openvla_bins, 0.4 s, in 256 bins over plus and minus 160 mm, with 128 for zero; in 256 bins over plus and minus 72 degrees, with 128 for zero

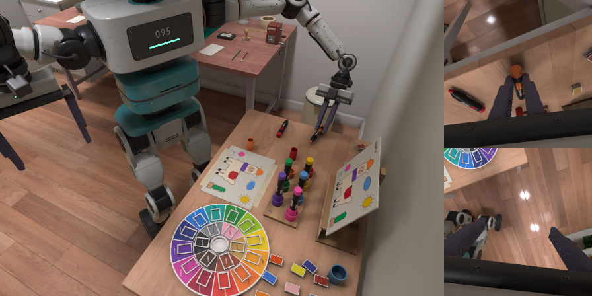R -368 3 615, 2 72 70, -81 42 -41, 128. L 393 -76 1111, -26 92 30, 76 39 -52, 19. Base. Camera 759, -2 -72 -70

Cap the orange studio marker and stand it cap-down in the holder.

128 128 128 128 128 128 255 92 123 97 100 183 149 1 128 128 128
